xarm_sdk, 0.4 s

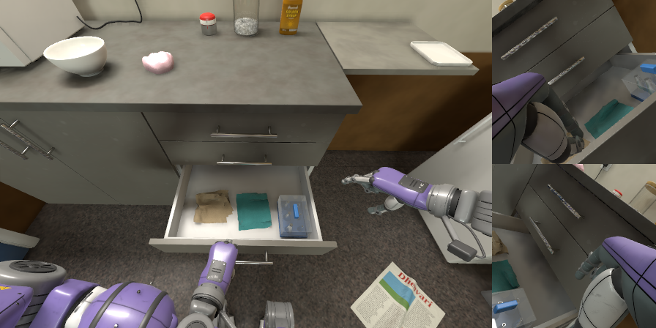R 394 -294 763, 23 19 -95, 73 62 30, 54, tips 15 -1 124, 15 94 125, 6 44 75, -10 40 66. L 281 38 637, 38 -8 -92, -90 18 -39, 0, tips 14 -41 123, 18 -52 125, 6 -44 68, -10 -42 60. Base. Head 0 54. Camera 187 0 1192, 58 0 -81, 0 -100 0
right.set_servo_cartesian([393.6, -293.7, 763.4, 162.7, 0.2, 130.1])
right.set_gripper_position(482)
right.move_thumb(14.9, -0.7, 124.3)
right.move_index(15.1, 94.0, 125.4)
right.move_middle(6.1, 43.7, 74.6)
right.move_ring(-9.8, 40.3, 65.9)
left.set_servo_cartesian([281.5, 37.5, 637.0, -157.0, -0.3, -101.6])
left.set_gripper_position(0)
left.move_thumb(14.2, -40.8, 122.9)
left.move_index(17.6, -52.2, 125.4)
left.move_middle(6.3, -43.7, 67.7)
left.move_ring(-10.1, -41.8, 60.1)
base.move(0.0, 0.0, 0.0)
head.move(0.0, 54.4)

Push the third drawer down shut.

right.set_gripper_position(486)
right.move_thumb(15.0, -1.0, 124.2)
right.move_index(15.1, 94.2, 125.4)
right.move_middle(5.9, 43.6, 74.2)
right.move_ring(-9.9, 40.5, 65.2)
left.set_servo_cartesian([281.0, 37.7, 607.3, -155.6, 0.0, -101.6])
left.move_thumb(15.0, -42.9, 122.5)
left.move_index(17.6, -49.2, 124.3)
left.move_middle(6.3, -43.7, 67.8)
left.move_ring(-10.1, -42.0, 59.5)
base.move(-0.2, 0.0, 0.0)
head.move(-0.1, 54.4)
